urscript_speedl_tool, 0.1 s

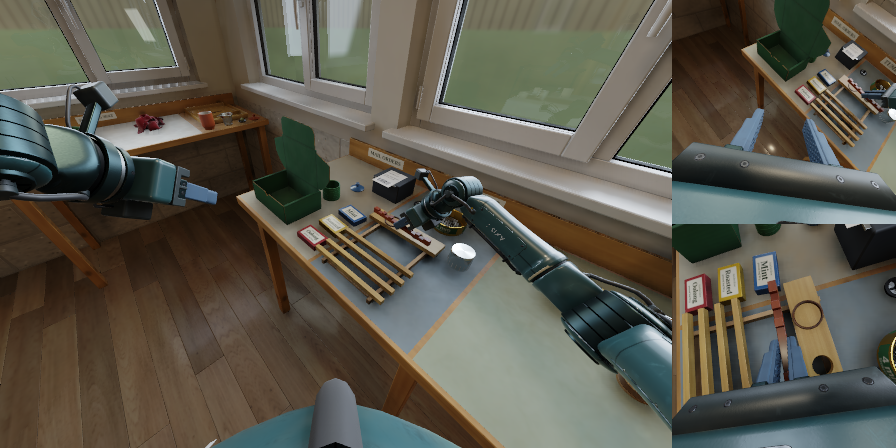R 183 437 539, -38 79 47, 78 0 62, 11. L -230 209 330, 13 67 73, 98 0 -18, 56. Base. Head 0 39. Camera 1317, 0 63 78, 100 0 0

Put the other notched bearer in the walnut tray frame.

speedl(in_tool([-0.030, 0.116, -0.138, -0.34, -0.01, 0.44]), a=5) # right
rq_move(255) # right
speedl(in_tool([0.000, 0.000, 0.000, 0.00, 0.00, 0.00]), a=5) # left
rq_move(126) # left
set_base([0.000, 0.000, 0.00])
set_head([0.00, 0.00])
